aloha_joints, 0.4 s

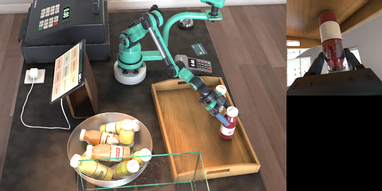R joints -37 40 136 22 35 -25, 389 339 118, 53 66 -53, -77 63 2, 48. Camera 1236 -85 1147, -69 8 -72, 10 100 2
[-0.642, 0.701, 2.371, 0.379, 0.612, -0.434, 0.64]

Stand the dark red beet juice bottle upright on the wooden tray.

[-0.641, 0.735, 2.415, 0.383, 0.608, -0.438, 0.51]
